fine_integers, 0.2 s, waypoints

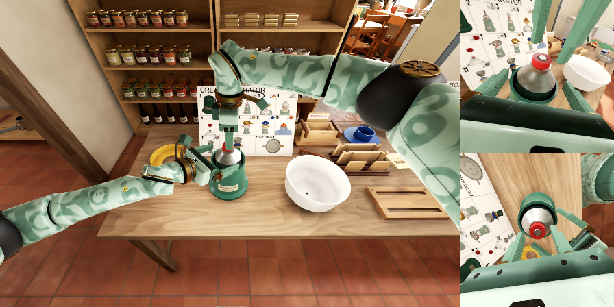R 544 2 238, 1 -1 -100, -100 4 -1, 53. L 526 28 178, 65 -68 -32, -72 -69 0, 110. Base. Head 0 46. Camera 153 1 580, 70 0 -72, 0 -100 0
54407,156,23831,21707,-22698,139,5293,52569,2817,17832,20604,-8811,14732,10977,0,0,0,10,8008

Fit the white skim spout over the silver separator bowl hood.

54273,-4446,24341,24376,-19806,140,5293,49855,5767,19603,21894,-9339,13344,11000,10,6,-1,9,8012
